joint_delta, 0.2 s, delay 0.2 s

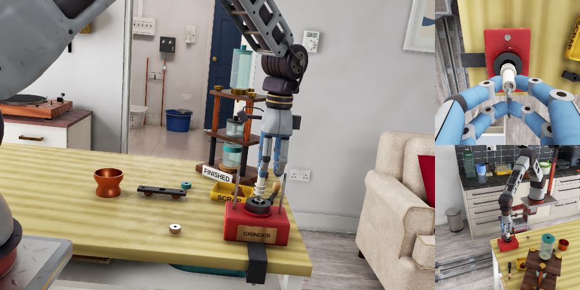R joints 48 40 89 0 51 -49, 642 -468 168, 0 -1 -100, 100 2 0, 10, tips 18 -11 147, 18 15 147, -18 6 143, -18 -6 143. Torso joints 507. Base. Camera -230 -342 454, 96 0 -26, 3 -100 10

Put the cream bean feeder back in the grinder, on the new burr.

R500509504500486500490t500513493i500480491m500490495r500510495 B500500500
